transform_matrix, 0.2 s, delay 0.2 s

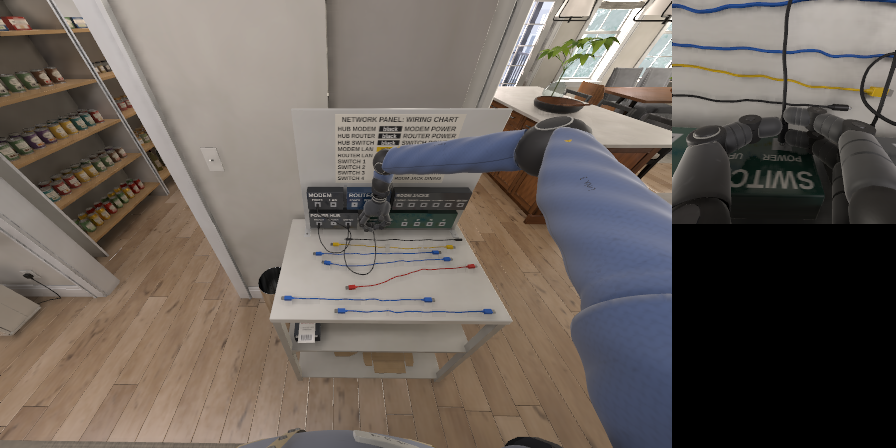R 906 -176 85, 8 2 -100, 0 100 2, 2, tips 0 -14 160, 15 9 161, -15 12 161. Base. Head 0 42. Camera 142 -6 811, 74 0 -67, 0 -100 0
matrix: -0.997 0.002 0.081 0.906 0.003 1.000 0.020 -0.176 -0.081 0.020 -0.997 0.085; gripper: 0.002; thumb: 0.000 -0.014 0.160; index: 0.015 0.009 0.161; middle: -0.015 0.012 0.161
base: 0.000 0.000 0.000
head: 0.000 0.734

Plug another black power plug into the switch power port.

matrix: -0.996 0.003 0.084 0.912 0.004 1.000 0.020 -0.177 -0.084 0.020 -0.996 0.085; gripper: 0.000; thumb: 0.000 0.007 0.144; index: 0.015 -0.007 0.150; middle: -0.015 -0.007 0.150
head: 0.002 0.733
